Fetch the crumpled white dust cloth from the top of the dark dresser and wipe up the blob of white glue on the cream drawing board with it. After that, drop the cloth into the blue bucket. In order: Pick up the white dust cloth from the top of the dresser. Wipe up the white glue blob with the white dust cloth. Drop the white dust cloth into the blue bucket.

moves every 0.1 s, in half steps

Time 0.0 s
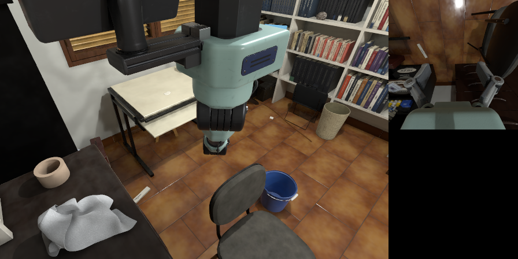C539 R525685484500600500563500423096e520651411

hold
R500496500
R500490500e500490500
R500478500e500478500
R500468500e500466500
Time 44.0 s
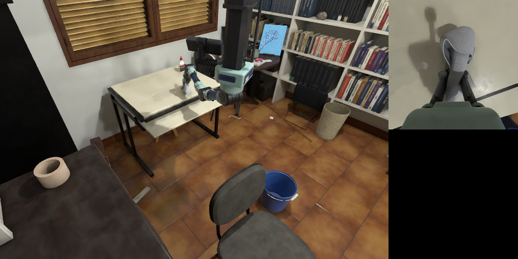C539 R475733700479587544596510526007e520705609

R456530478499494498500
R459518479500494500500
R464510481500494500500
R463508479498494501500
R464508476498494501500
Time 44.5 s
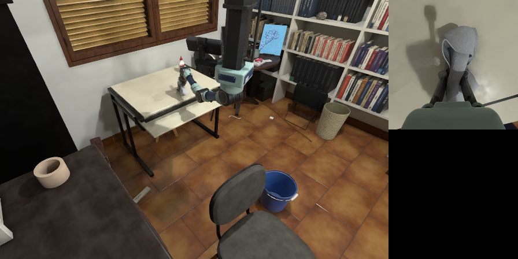C539 R465736695476587543594510532007e515706606

R464506476498492501500
R464508476498492501500
R465508478500494500500
R464506476500494500500
R463508475497494499500
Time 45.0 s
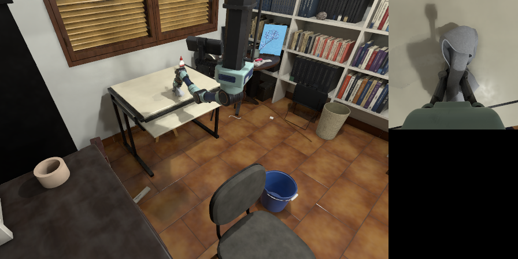C539 R456736690474587542592510537007e511707603

R464508472497494499500
R466506471498494501500
R467508468498492501500
R466508466498492501500
R466506464500492500500
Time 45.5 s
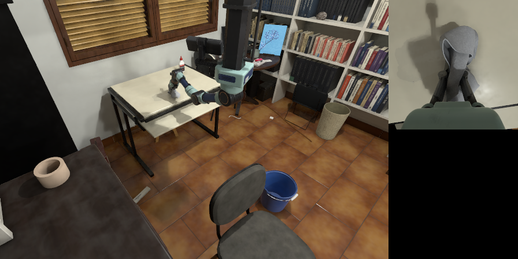C539 R446736682471587540589510544007e507708600

R468506463499492498500
R468506463497492499500
R469506464498492501500
R468508463498492501500
R468506463498494501500
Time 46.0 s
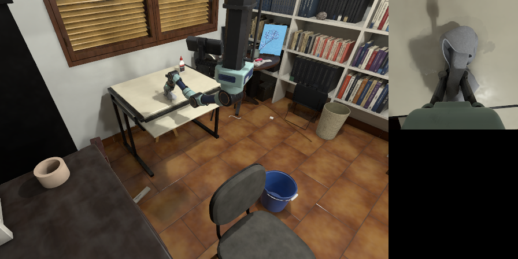C539 R437736672468587537586510550007e503710596

R468506463497492499500
R468506463499492498500
R469506464500492500500
R469506464498492501500
R469500464497492499500
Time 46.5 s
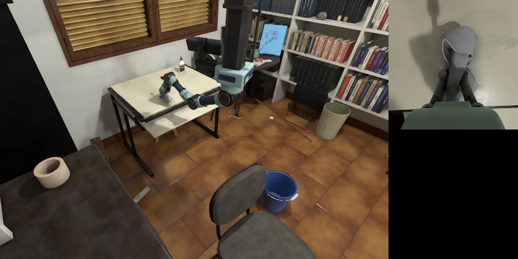C539 R430736664466587536583510555007e500711592

R472488465497492499500
R488460474
R510436492
R539440522500506500500
R564460547500512500500
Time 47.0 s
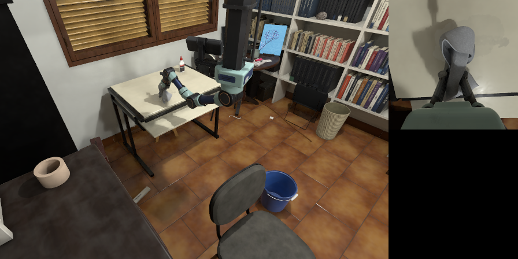C539 R432725662466587535583510555007e498709592

R578478560500516500500
R583488564500516500500
R584490561500516500500
R589492558500518500500
R592492555500518500500
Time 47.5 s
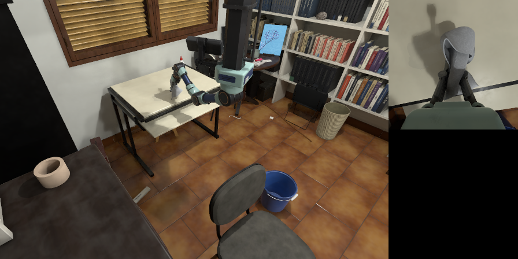C539 R455722678472587540591511541007e508709600

R592492552500518500500
R594492551501518497500
R595494548501518497500
R594492542500518500500
R594492538500518500500
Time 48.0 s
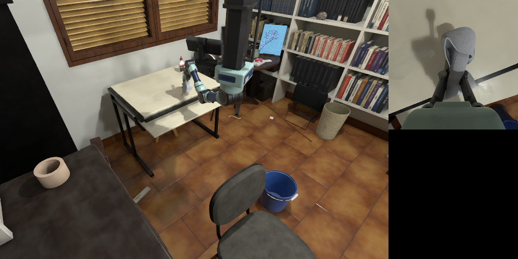C539 R478720690478587543596511527007e519709607

R580494534500516500500
R559496525499512498500
R532498512
hold
R500500500
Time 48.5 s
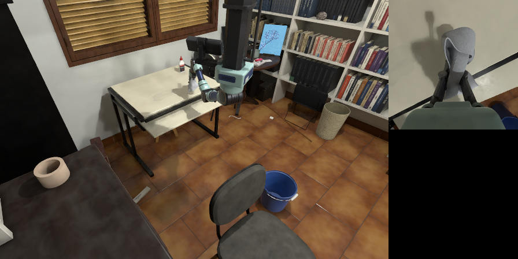C539 R491719696482588545598510519007e525708610

hold
hold
hold
hold
hold
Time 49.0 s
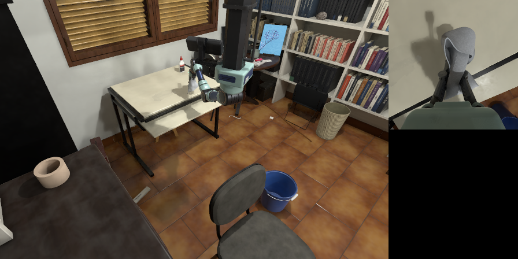C539 R491719696482588545598510519007e525708610

hold
hold
hold
hold
hold
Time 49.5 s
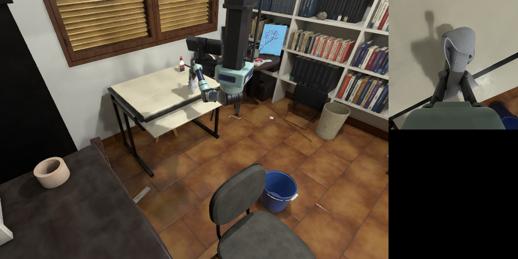C539 R491719696482588545598510519007e525708610

hold
hold
hold
hold
hold
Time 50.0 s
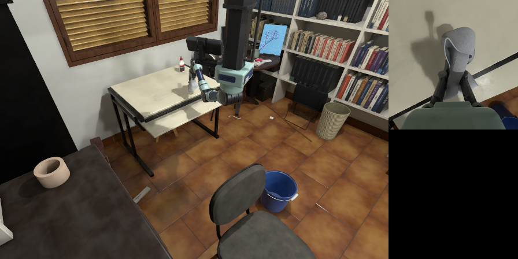C539 R491719696482588545598510519007e525708610

R529498502500506500500
R559496504500512500500
R593496504500516500500
R615496501500518500500
R628496496499522498500
